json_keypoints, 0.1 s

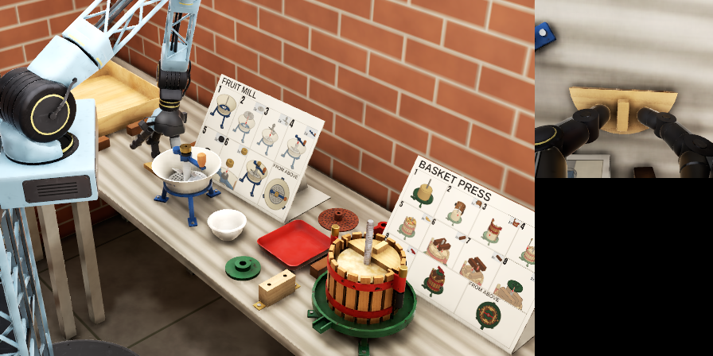R 340 445 38, -15 -8 -98, -51 86 1, 32, tips 0 -29 175, 30 122 159, 0 26 178, -30 125 157. Base. Camera 278 -1556 1218, 16 83 -53, 98 -18 0
{"arm": {"points": [358.7, 455.2, 156.5, 353.4, 423.1, 38.1, 326.9, 467.6, 38.6], "thumb": [0.0, -28.8, 175.4], "index": [30.3, 122.0, 159.4], "middle": [0.0, 26.3, 177.9], "ring": [-30.3, 125.0, 156.6]}, "base": [0.0, 0.0, 0.000]}

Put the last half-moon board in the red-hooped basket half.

{"arm": {"points": [359.2, 454.9, 157.2, 351.3, 427.1, 38.8, 329.1, 464.3, 39.4], "thumb": [0.0, -24.8, 175.4], "index": [30.3, 124.6, 157.1], "middle": [0.0, 21.3, 177.9], "ring": [-30.3, 125.6, 157.1]}}
